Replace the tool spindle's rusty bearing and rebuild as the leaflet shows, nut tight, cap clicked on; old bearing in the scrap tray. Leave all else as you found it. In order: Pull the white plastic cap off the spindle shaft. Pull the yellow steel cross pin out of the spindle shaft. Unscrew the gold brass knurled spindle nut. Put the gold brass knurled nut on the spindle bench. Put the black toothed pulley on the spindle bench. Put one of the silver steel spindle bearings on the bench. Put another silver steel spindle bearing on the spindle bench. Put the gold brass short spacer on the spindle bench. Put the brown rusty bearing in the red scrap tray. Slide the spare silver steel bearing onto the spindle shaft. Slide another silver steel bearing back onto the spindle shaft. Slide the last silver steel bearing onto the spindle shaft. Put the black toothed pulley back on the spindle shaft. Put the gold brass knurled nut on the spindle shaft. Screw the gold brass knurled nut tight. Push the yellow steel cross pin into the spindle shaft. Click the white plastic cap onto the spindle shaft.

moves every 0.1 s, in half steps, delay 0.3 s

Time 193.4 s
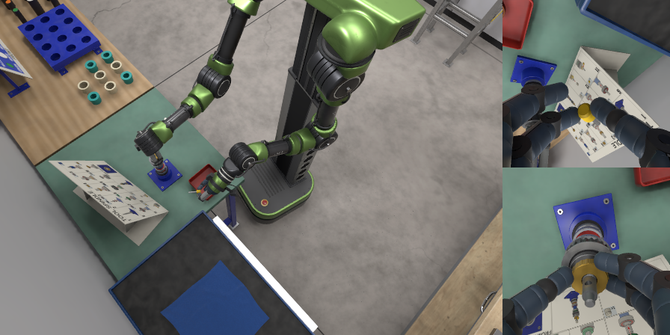C566 R410798402500600501558501419021t500481644i512515645m488522647e474743454 L464777354442582498467474409012t500512646i512476647m488489647e576759409

R509438499498498499500t500490500i500512500m500508500
R524438510500494500500i500512501m500506500
R538456531500486500500t500493501
R543480556500480500500
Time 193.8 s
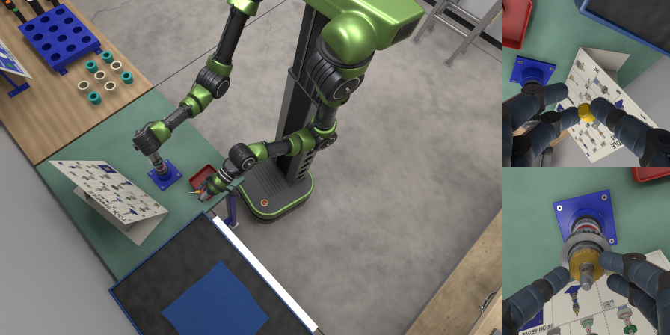C566 R409794401499600500558501418029t500477645i512519645m488526647e473742454 L464777354443582498467474409012t500512646i512476647m488489647e576759409

R531514578501474498500
R512538590501470498500 L497500510500498500500
R496556596500462500500 L475510538501490498500
R488566599500458500500 L453520573501478498500
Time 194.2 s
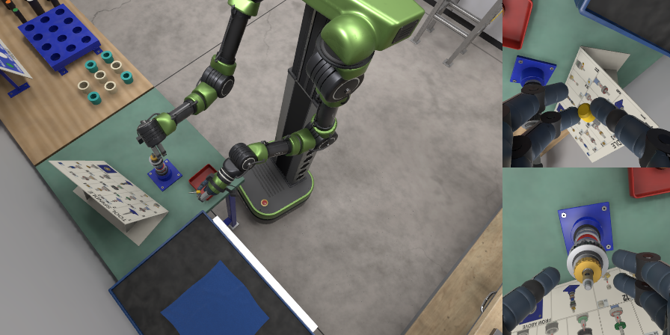C566 R415787406499600500564500423045t500468645i512530646m488531647e477746458 L464777354442582498467474409012t500512646i512476647m488489647e577759409

R485572603500456500500 L436528599498470499500
R482576608500456500500 L428528609497466501500
R480580611499458502500 L427528613497464501500
R478582611501460503500 L427528615499464502500
